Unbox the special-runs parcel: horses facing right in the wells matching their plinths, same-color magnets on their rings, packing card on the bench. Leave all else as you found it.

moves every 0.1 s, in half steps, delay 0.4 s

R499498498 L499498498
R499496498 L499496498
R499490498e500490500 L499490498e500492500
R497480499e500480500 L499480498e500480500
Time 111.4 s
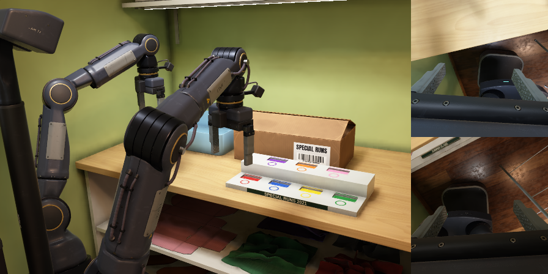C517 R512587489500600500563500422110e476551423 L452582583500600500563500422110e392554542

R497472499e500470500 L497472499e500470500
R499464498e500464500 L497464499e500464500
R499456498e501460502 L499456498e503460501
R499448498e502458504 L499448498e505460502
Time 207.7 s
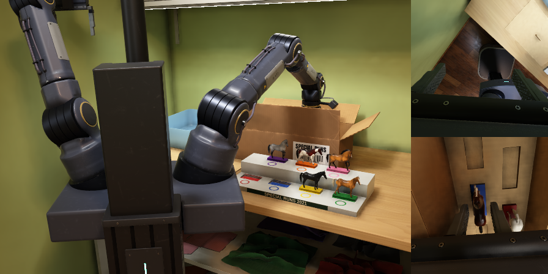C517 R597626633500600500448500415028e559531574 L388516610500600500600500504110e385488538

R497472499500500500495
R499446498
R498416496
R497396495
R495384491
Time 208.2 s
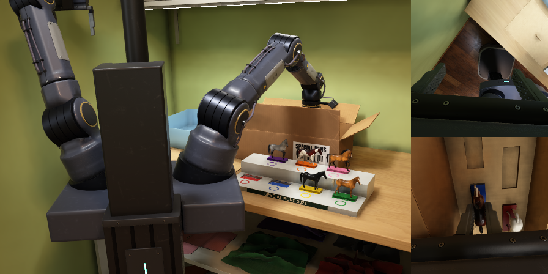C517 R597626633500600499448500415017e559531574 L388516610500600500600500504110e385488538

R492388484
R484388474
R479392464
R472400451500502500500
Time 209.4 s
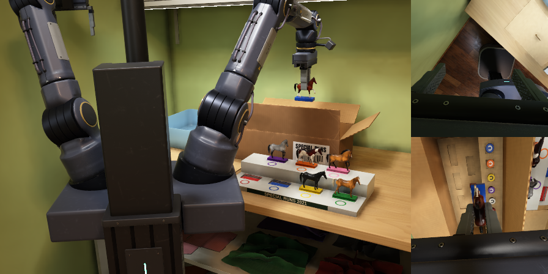C517 R585569611501600500447500415017e547496547 L388516610500600500600500504110e385488538

R444508398499502503500
R446514402
R444522403500502500500
R445532405
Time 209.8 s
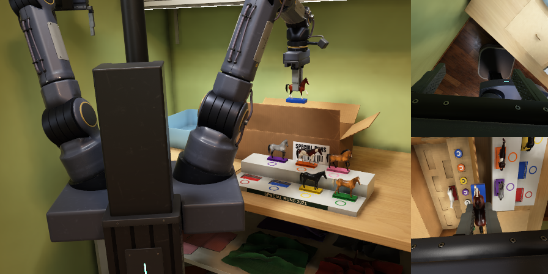C517 R573567590501600500446501416017e540487525 L388516610500600500600500504110e385488538

R450544409498502501500
R458564425
R467582443500502500500
R480598463
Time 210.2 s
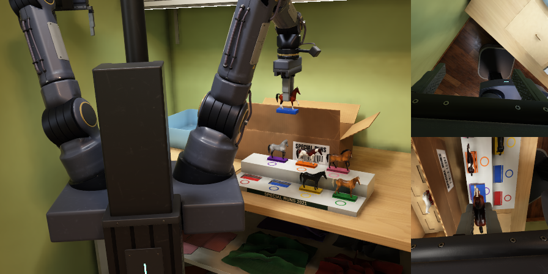C517 R561571569500600501445501417017e534485503 L388516610500600500600500504110e385488538

R493606483
R498612496
R499608498500500500500
R499600498
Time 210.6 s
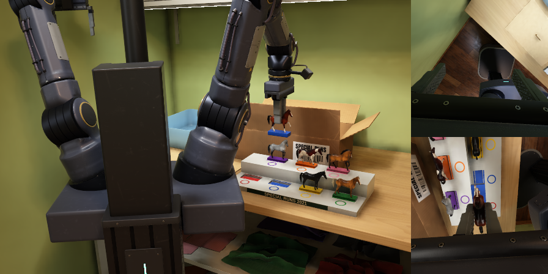C517 R553589554500600500444500417017e529486494 L388516610500600500600500504110e385488538

R501584497
R502550499
hold
R499498498
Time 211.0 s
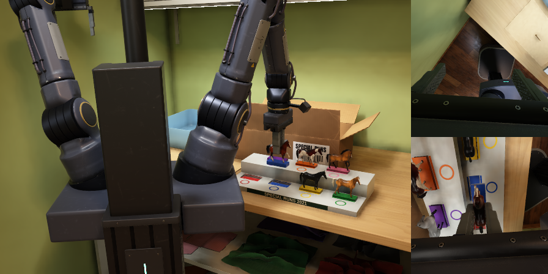C517 R552611553500600499444499417017e536485512 L388516610500600500600500504110e385488538

hold
R500500500
R505510506496500493500
R508518511493500488500
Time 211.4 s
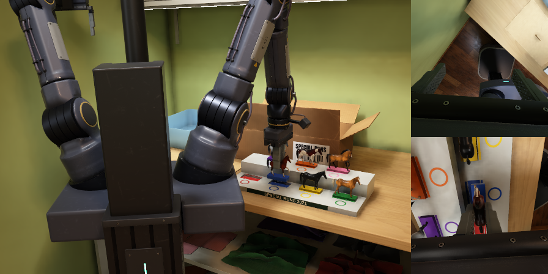C517 R552620553500600500444500417017e542488527 L388516610500600500600500504110e385488538

R506516511494498489500
R502512504496500493500
R499508498
R497508499500500500500
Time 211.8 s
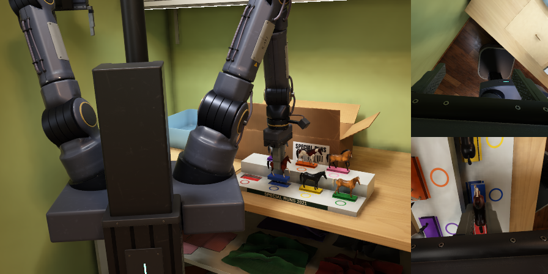C517 R553621554503600498444500417017e542488529 L388516610500600500600500504110e385488538

R497506499502500504500
R499504498503500505500
R501506497506500508500
R503508496508500511500
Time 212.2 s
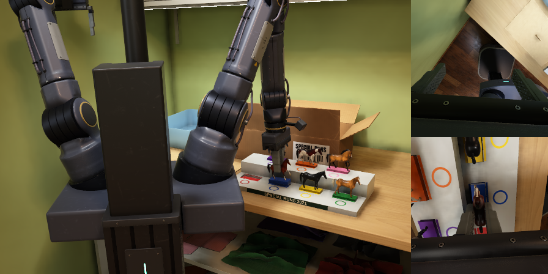C517 R553624556507600496444501417017e542490538 L388516610500600500600500504110e385488538

R503506496506500508500
hold
hold
hold
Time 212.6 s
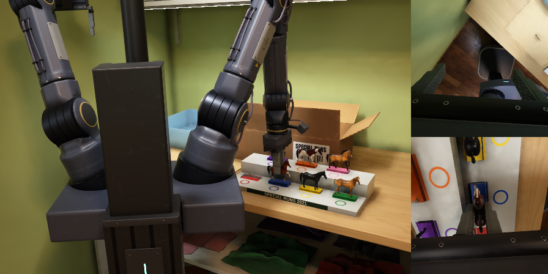C517 R553626555503600499444500417017e544491537 L388516610500600500600500504110e385488538

hold
R499500498500500500514
hold
hold
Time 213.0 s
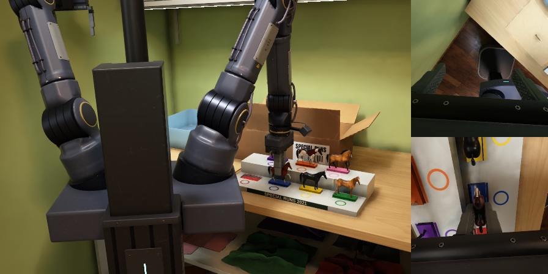C517 R554626555500600500444500417017e547492535 L388516610500600500600500504110e385488538

hold
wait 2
R499480498
R499446498
R500414500500496500500
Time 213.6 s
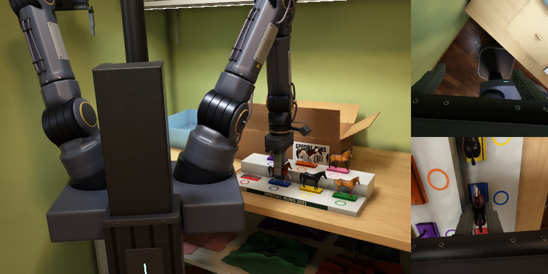C517 R554626555500600500444500417026e547492535 L388516610500600500600500504110e385488538

R502398504501492502500
R505394513501482502500
R509398525500468500500
R512406536500452500500
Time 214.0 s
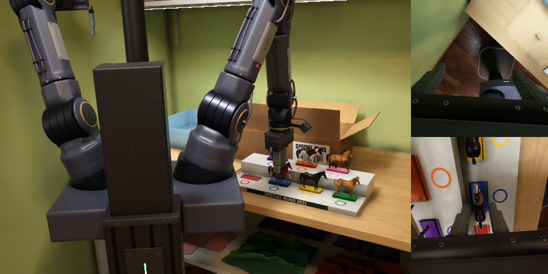C517 R554621555501600500444500417031e544489529 L388516610500600500600500504110e385488538

R518414547500436500500
R520430555500428500500
R521446557500426500500
R520458560498424501500
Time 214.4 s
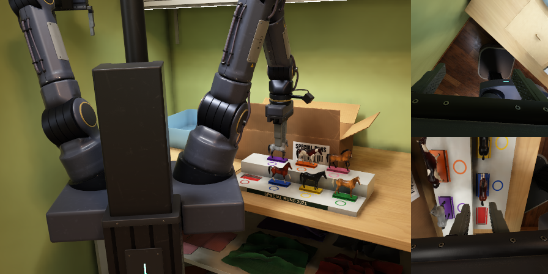C517 R555600558500600501456501410031e534484508 L388516610500600500600500504110e385488538

R521468557500426500500
R520476555500426500500
R520482555500424500500
R520486555500426500500
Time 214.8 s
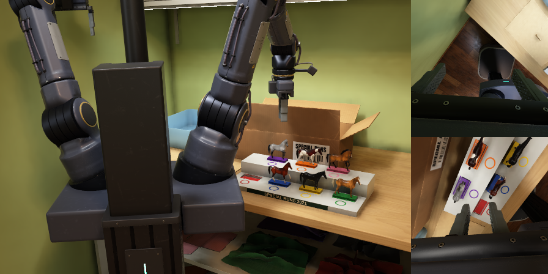C517 R559584569500600501504501400031e534485507 L388516610500600500600500504110e385488538

R520488555502426499500
R520492555502424499500
R519496553500426500500
R520498555500426500500
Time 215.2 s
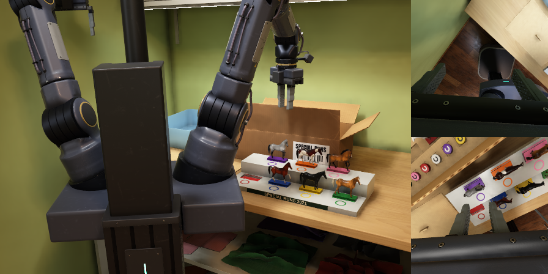C517 R563579582499600500557500418031e538485517 L388516610500600500600500504110e385488538

R521500557502424499500
R520504555502424499500
R519508553500426500500e525526548
R521514552500426500500
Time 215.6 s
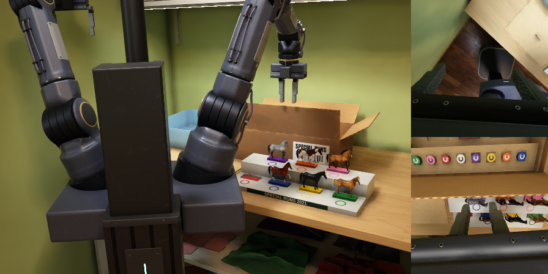C517 R567577594499600499591500459031e540487528 L388516610500600500600500504110e385488538

R522522554502426499500
R520532555502426499500
R519546553502426499500
R518564552502430499500
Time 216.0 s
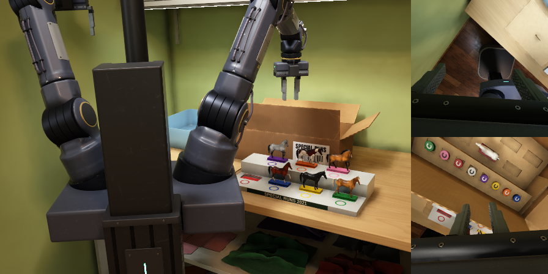C517 R572579608499600499598501521031e546494541 L388516610500600500600500504110e385488538

R515582542502444499500
R509590529502458499500
R506586515502476499500
R501562506502490499500
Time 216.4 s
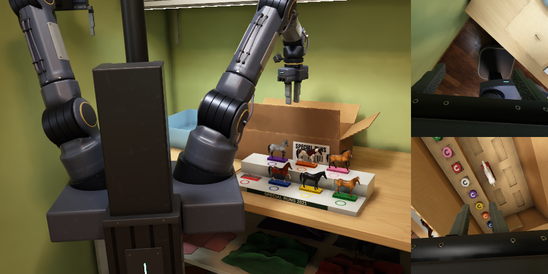C517 R576585619499600499577501564031e550500550 L388516610500600500600500504110e385488538

R500530500
R499504498500500500500
hold
hold
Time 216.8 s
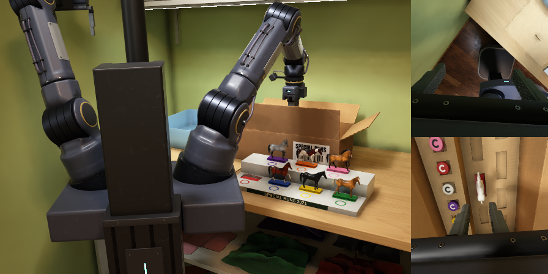C517 R579604626500600500553500585031e555510560 L388516610500600500600500504110e385488538

R497524499502496499505
R496552497502492499500
R498568496
R501564497
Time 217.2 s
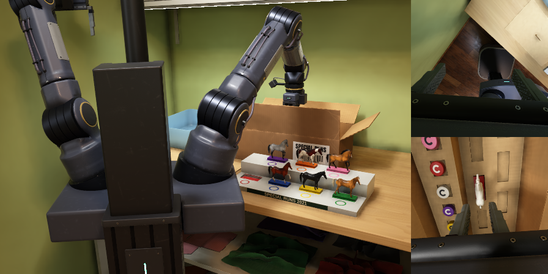C517 R579608626500600500552501586031e556512561 L388516610500600500600500504110e385488538

R500554496
R498538496
R499516498
R499504498
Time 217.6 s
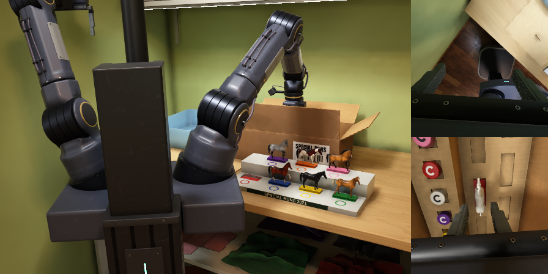C517 R578617626500600500549500587036e558515564 L388516610500600500600500504110e385488538

hold
hold
R497498499500500500477
hold
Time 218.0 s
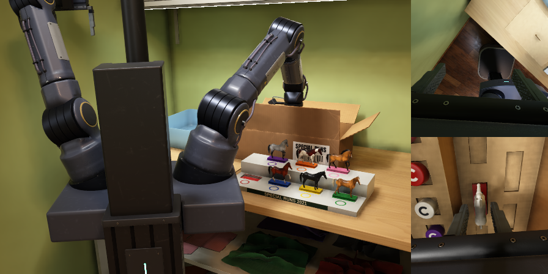C517 R579626626500600500549500587036e559520566 L388516610500600500600500504110e385488538

hold
hold
hold
hold
R499484498
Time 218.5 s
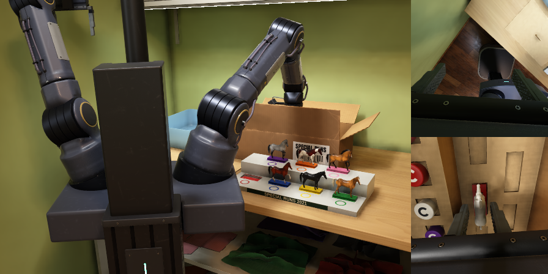C517 R578626626500600500549500587027e559520567 L388516610500600500600500504110e385488538

R499458498500500500495
R499428498
R499404498
R499390498
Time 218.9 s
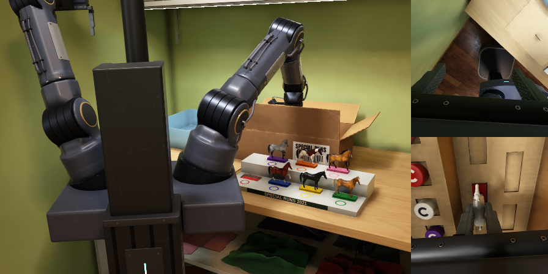C517 R579625626500600500549500587017e559519566 L388516610500600500600500504110e385488538

R498386496
R495388496500502500500
R495392494500508500500
R490392485500520500500
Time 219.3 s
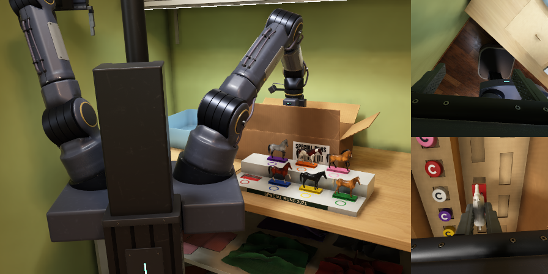C517 R579610626500600500549500587017e557514562 L388516610500600500600500504110e385488538

R482396474500536500500
R472410463500554500500
R463434456498566501500
R461458452498572501500
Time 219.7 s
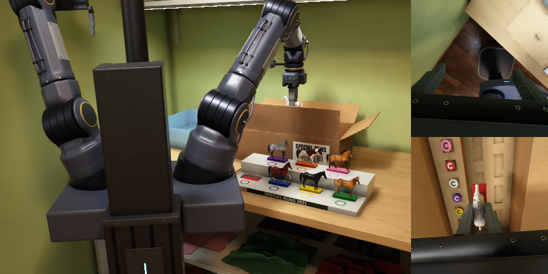C517 R577583625500600500555499584017e552503554 L388516610500600500600500504110e385488538

R461476451498576501500
R461488451500578500500
R459494452500576500500
R459498452500576500500
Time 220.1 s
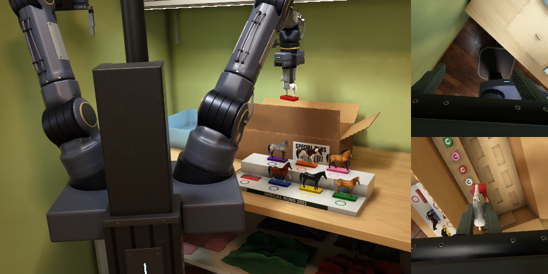C517 R571569617500600500586500551017e546494544 L388516610500600500600500504110e385488538

R460498449500578500500
R460498449499576503500
R461498452499574503500
R461500452500576500500
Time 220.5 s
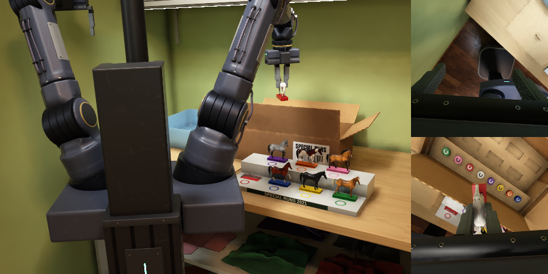C517 R563567608501600500600499504017e542490536 L388516610500600500600500504110e385488538

R461500451500576500500
R460502449500578500500
R461504451500576500500
R461512451500578500500
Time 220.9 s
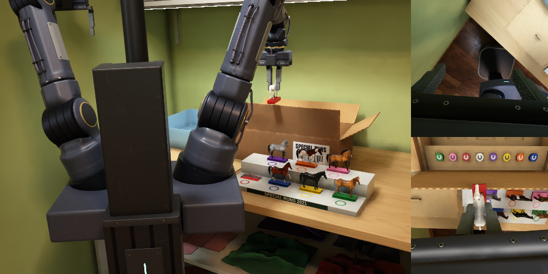C517 R555567598500600500587500450017e539487525 L388516610500600500600500504110e385488538

R461520451501576502500
R461530451499576503500
R461542451498578501500
R462558454500574500500
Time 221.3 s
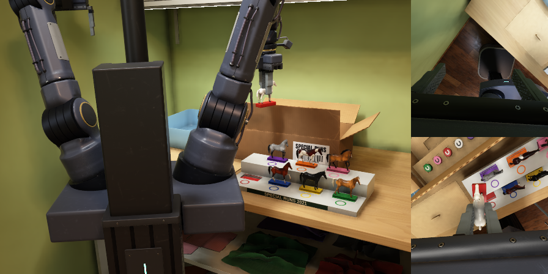C517 R546568587500600500546500411017e537485514 L388516610500600500600500504110e385488538

R463576456500570500500
R468592460500562500500
R476600467500548500500
R482604475501536502500
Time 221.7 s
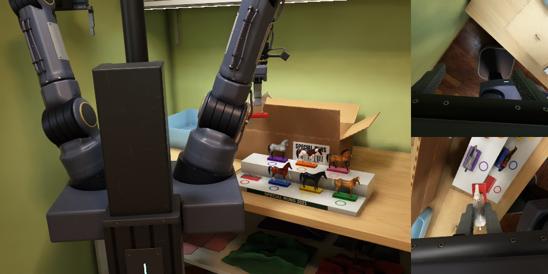C517 R538576577500600500492500400017e536485506 L388516610500600500600500504110e385488538

R489604483502524499500
R493602490502516499500
R495592494500508500500
R497564495500504500500
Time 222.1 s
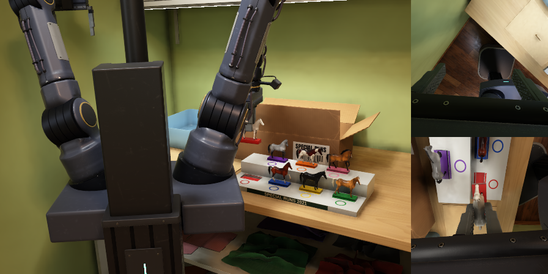C517 R532599570500600500451499413017e537485514 L388516610500600500600500504110e385488538

R498530496
hold
R501498497
hold
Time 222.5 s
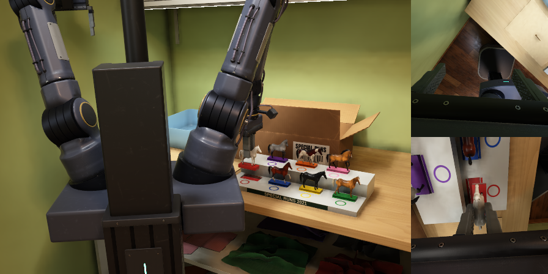C517 R531617568500600499444499417017e541488532 L388516610500600500600500504110e385488538

R504504503498500496500
R510514511496498488500
R512520514494498485500
R505516509496500488500e495512541
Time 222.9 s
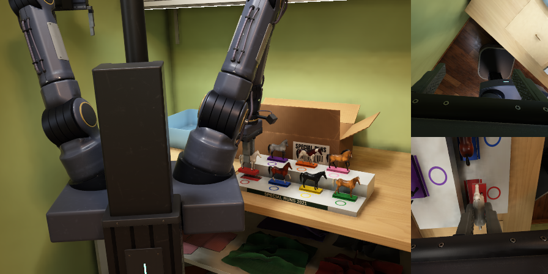C517 R531619568500600500444500417017e541490537 L388516610500600500600500504110e385488538

R499510503499500494500
R498508496
R498508496501500502500
R497506499502500504500
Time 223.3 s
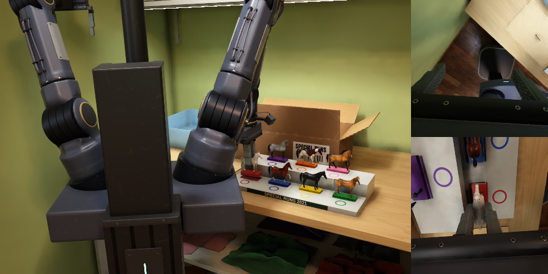C517 R532623570508600497445501417017e540491543 L388516610500600500600500504110e385488538

R500504500504500507500
R503508496508500511500
R503506496507500510500
R501502497
